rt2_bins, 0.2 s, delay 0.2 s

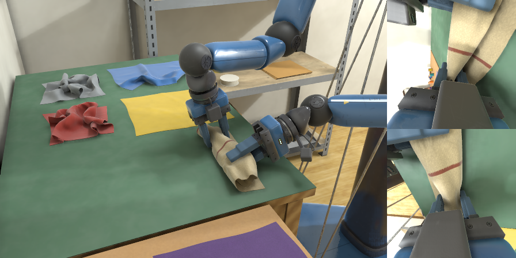R 473 -54 823, -25 1 -97, 97 -2 -25, 42. L 481 69 831, 91 -2 -41, -41 1 -91, 23. Base. Camera 808 668 1312, -30 -81 -50, -93 36 -2

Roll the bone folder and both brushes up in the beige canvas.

0 128 128 128 128 128 128 165 128 128 128 128 128 128 205 128 128 128
